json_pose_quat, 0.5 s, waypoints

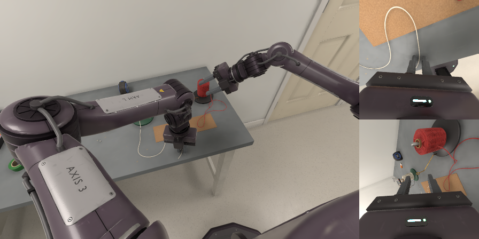R 661 2 948, 37 71 -59, -36 -48 -80, 45. L 466 155 833, 0 0 -100, -38 -92 0, 14. Base. Camera 123 195 1425, 64 -8 -76, -21 -97 -7
{"right": {"position": [0.661, 0.002, 0.948], "rotation": [0.443, -0.855, 0.255, -0.086], "gripper": 0.045}, "left": {"position": [0.466, 0.155, 0.833], "rotation": [0.002, -0.981, 0.195, -0.001], "gripper": 0.014}, "base": [0.000, 0.000, 0.000]}

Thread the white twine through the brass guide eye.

{"right": {"position": [0.670, 0.002, 0.952], "rotation": [0.449, -0.836, 0.309, -0.066]}, "left": {"position": [0.466, 0.155, 0.831]}}
